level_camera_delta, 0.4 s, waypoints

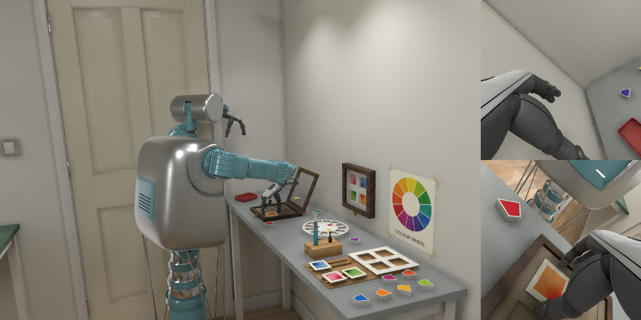R 117 595 1784, 0 100 0, -96 1 -30, 41, tips 15 7 125, 15 83 125, 6 44 68. L -41 248 2135, 0 100 0, -82 0 -57, 96, tips 15 12 123, 21 -106 124, 4 -106 125. Base. Camera 622, -1 18 98, 100 5 0

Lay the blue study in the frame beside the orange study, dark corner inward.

R500489500500500500501t500501500i500502500m500500506 L500500500 B500500500
